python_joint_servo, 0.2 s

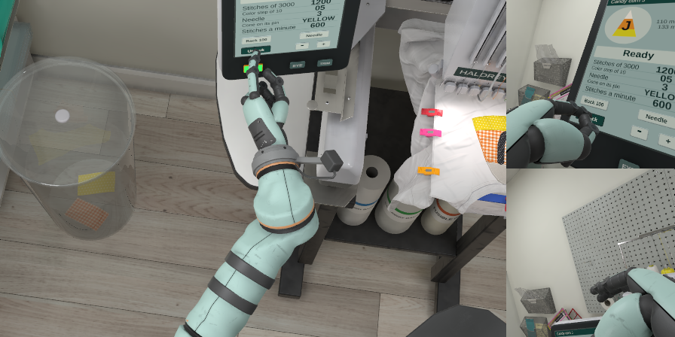R joints 15 125 52 132 -117 72 -62, 320 -158 1523, 68 65 -34, 73 -61 30, 81, tips 13 -10 103, 18 89 104, 3 90 105. L joints 49 21 -51 102 0 -57 137, 539 -82 1146, 45 -82 -36, -88 -32 -36, 0, tips 28 -65 80, 24 -93 102, 5 -34 54. Torso joints 352. Camera 163 332 2210, 26 -26 -93, -61 -79 6
right.servo_j([0.256, 2.184, 0.907, 2.304, -2.048, 1.263, -1.076])
right.gripper.move(0.081)
right.move_thumb(0.013, -0.010, 0.103)
right.move_index(0.018, 0.089, 0.104)
right.move_middle(0.003, 0.090, 0.105)
left.servo_j([0.852, 0.375, -0.884, 1.783, 0.000, -0.986, 2.391])
left.gripper.move(0.000)
left.move_thumb(0.028, -0.065, 0.080)
left.move_index(0.024, -0.093, 0.102)
left.move_middle(0.005, -0.034, 0.054)
torso.move(0.352)

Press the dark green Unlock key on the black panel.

right.servo_j([0.259, 2.187, 0.910, 2.304, -2.045, 1.266, -1.075])
left.servo_j([0.812, 0.400, -0.884, 1.843, 0.006, -1.003, 2.382])
left.move_index(0.025, -0.094, 0.102)
left.move_middle(0.004, -0.034, 0.054)
